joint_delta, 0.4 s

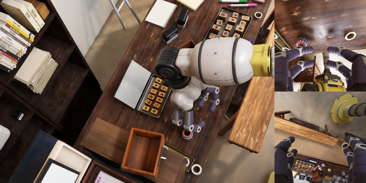R joints 119 28 -82 105 -63 93 104, 550 -60 202, 7 16 -98, -93 37 0, 202, tips 29 -117 235, 29 116 235, -29 116 235, -29 -116 235. L joints 134 -12 125 93 -145 -95 69, 534 566 71, -38 -27 -89, 60 -80 -1, 49, tips 29 37 212, 29 -38 212, -29 -37 211, -29 37 212. Torso joints 426. Camera 200 794 1279, 40 0 -92, -29 -95 -12

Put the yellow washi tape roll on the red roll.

R500500500501500499500500i500500500m500500500r500500500 L482503566415528458606499t500500500i500500500m500501500r500499500
